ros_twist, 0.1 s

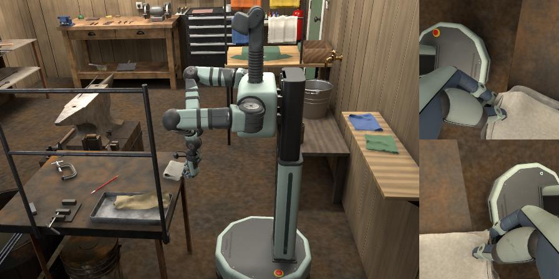R 391 -50 733, 61 37 -70, -60 -36 -71, 1, tips 12 31 106, 18 46 106, 1 43 106, -11 39 103. L 389 46 732, 62 -37 -70, 60 -36 72, 1, tips 12 -29 106, 18 -43 106, 2 -43 106, -11 -40 103. Base. Camera 62 1497 1724, 12 -87 -47, -99 -11 -4

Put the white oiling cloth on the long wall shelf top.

right_twist: {linear: {x: 0.017, y: 0.002, z: 0.051}, angular: {x: 0.05, y: -0.03, z: -0.04}}
right_gripper: {position: 0.000}
right_thumb: {thumb_x: 0.000, thumb_y: 0.000, thumb_z: 0.000}
right_index: {index_x: 0.000, index_y: 0.000, index_z: 0.000}
right_middle: {middle_x: 0.000, middle_y: 0.000, middle_z: 0.000}
right_ring: {ring_x: 0.000, ring_y: 0.000, ring_z: 0.000}
left_twist: {linear: {x: 0.008, y: -0.003, z: 0.050}, angular: {x: -0.03, y: -0.04, z: 0.04}}
left_gripper: {position: 0.000}
left_thumb: {thumb_x: 0.000, thumb_y: 0.000, thumb_z: 0.000}
left_index: {index_x: 0.000, index_y: 0.000, index_z: 0.000}
left_middle: {middle_x: 0.000, middle_y: 0.000, middle_z: 0.000}
left_ring: {ring_x: 0.000, ring_y: 0.000, ring_z: 0.000}
cmd_vel: {linear: {x: 0.000, y: 0.000}, angular: {z: 0.00}}
